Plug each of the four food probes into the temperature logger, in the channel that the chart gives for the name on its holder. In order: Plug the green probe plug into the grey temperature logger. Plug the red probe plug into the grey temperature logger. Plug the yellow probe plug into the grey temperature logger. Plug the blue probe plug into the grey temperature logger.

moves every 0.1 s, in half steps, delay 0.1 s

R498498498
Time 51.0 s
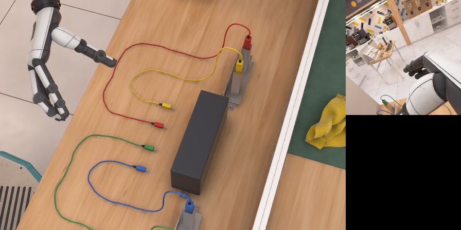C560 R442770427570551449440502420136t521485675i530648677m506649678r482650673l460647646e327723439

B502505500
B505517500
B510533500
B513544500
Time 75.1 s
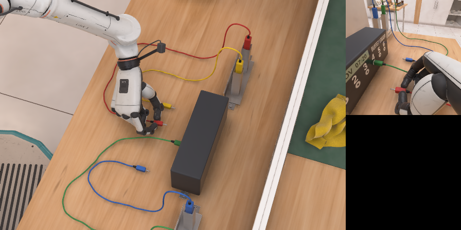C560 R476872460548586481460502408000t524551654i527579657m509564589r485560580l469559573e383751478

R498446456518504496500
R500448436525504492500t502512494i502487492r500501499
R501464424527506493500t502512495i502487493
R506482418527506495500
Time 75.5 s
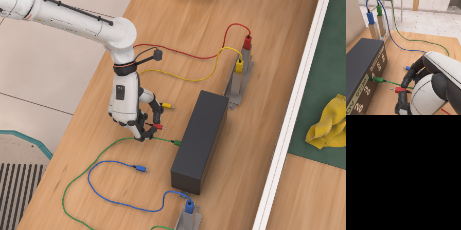C560 R476862449551586493458518411000t524551654i527579657m509564589r486561580l469559572e375742469

R511500427523506494500t502515493i502484491
R514512441521504494500t502517492i502482490
R514520457519504494500t503520490i503480488
R515522469517504496500t504522488i504478486
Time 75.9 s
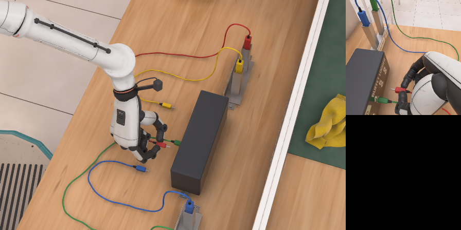C560 R480863436555584506455535418000t524551655i529579657m509564589r486561580l469559572e373738459

R512516485512502497500t504524487i502476484
R507508493508502497500t504524487
hold
R498500498t504523488i505478486l500501500
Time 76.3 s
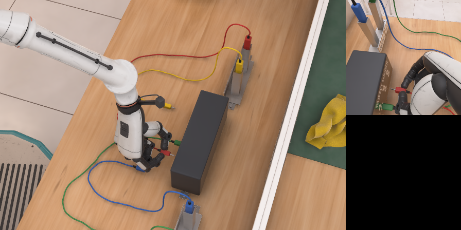C560 R482866433557581511454543422000t524551655i526579658m509564589r486561580l469559572e375740455

Rt503518491i504481489m500501498r500501498l500501499
Rt503514493i503485491m500501497l500501498
Rt502511495i502488493m500501498
R500498500m500500501l501500500
R504500500500498498500r499500501
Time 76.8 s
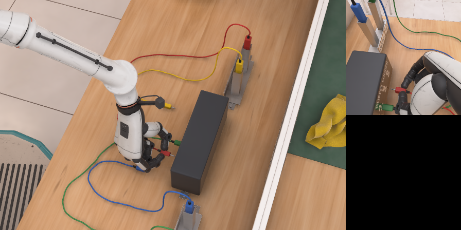C560 R482867433557582511454543422000t524551655i526579658m509565587r486561578l468560571e375740455

R506502499500496498500
R506500497
R508498497
R508498497
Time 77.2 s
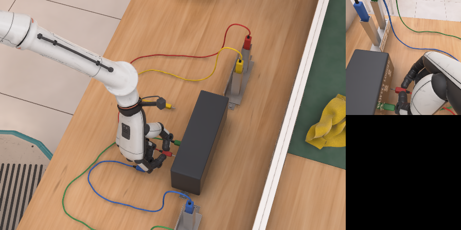C560 R484867433557581512456543421000t524551655i526579658m509565588r485561579l469560571e376740455

R506498497
R504498498
R506498499
R506498497
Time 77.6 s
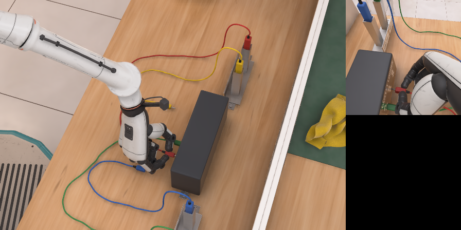C560 R485867432557581512456543421000t524551655i526579658m509565588r485561579l469560571e377741455

R504498496
R502498498500498498500t502514494i503486492m500499501l501499501
Rt503516492i504483490
Rt503519491i504481489
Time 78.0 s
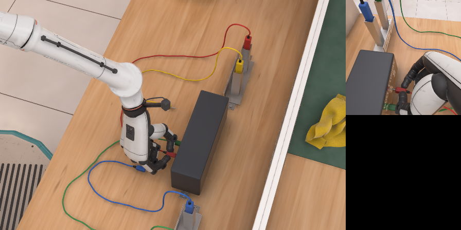C560 R486867432557581513457543421000t523551655i526579658m509564589r485561579l469560571e377742454

Rt503520490i502479487
R504496500t504523488i499477485
R504498498
R508498499i505476484
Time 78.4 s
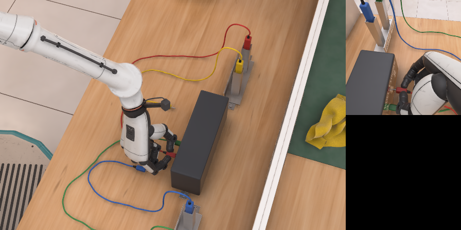C560 R487867432558581513457543421000t522552654i526579658m509564589r485561579l469559572e377742454

R512498497
R512498497
R512498497
R514498497
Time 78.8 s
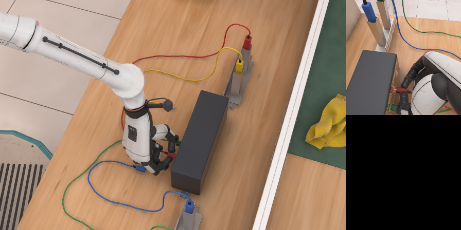C560 R488867432557581513457543421000t521552654i526580658m509564589r485561579l469559572e378743454

R516496498
R518496496
R518498498
R518496498
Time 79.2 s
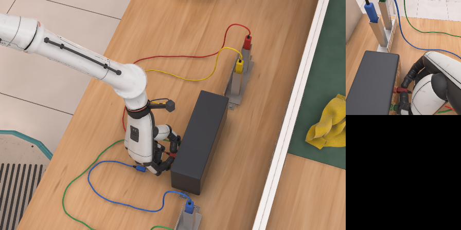C560 R489867431557581513456543421000t521552654i526580658m509564589r485561579l469559572e379743454

hold
hold
R512496499
R508496501
R504496500
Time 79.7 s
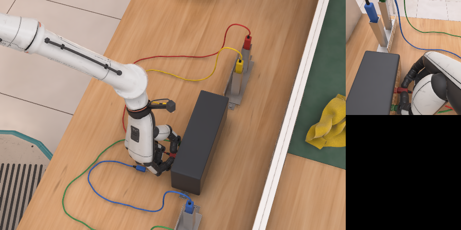C560 R490867431557581513456543421000t520552654i526580658m509564589r485561579l469559572e380744454

R500496502
R496496502
R492496501
hold
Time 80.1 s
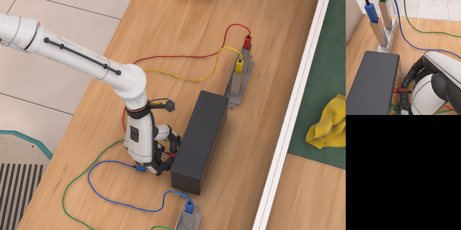C560 R489867431558581513457543421000t521552654i526580658m509564589r485561579l469559572e379743454

R494498501
hold
hold
R496498500t503513493i503486492
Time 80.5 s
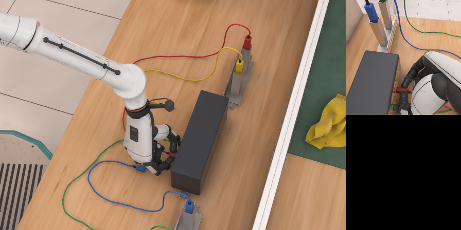C560 R489867431558581513457543421000t522552654i526580658m509564589r485561579l469559572e379743454

R498498500t500501499i500498499l500500501
Rt500499500i500501500l500500501
R498496500t500498500i500502500l501500500
R494488497t500498500i500502500l501500500
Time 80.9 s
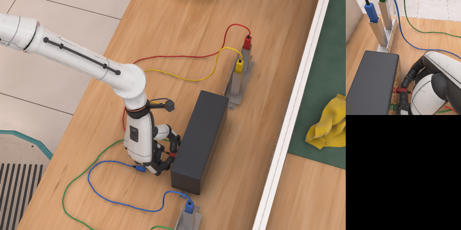C560 R489867431558581513457543421000t521551654i526581658m509564589r485561579l468559573e379743454

R490480497t500497500i499502500
R483470504t501493500i499509499m500499505r500499502l500499502
R478466520498500502500t502493500m500498510r500500505l501497507
R476466544494500503500t502496500i499506498m500497511r501498506l501498505
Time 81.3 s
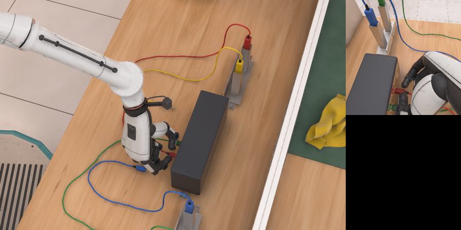C560 R487863431558581513457544421006t521547654i525585658m509563590r485561580l468559573e376740454

R477470568488498503500t502499500m500500509r501497510l502498507
R481478591483498504500m499501506l501499506
R484488603479498506500m500500503r500499506l501499506
R487498609477498506500i500499500m500500503r500500503l500500503
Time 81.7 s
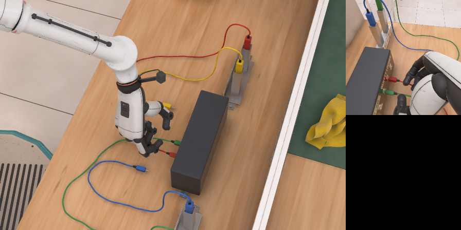C560 R482857445556583507457536417012t524543654i524591656m509562603r486558590l470556581e372737461

R489506609477498506500
R492518602479498506500
R495532596479496506500
R497544576479496506500
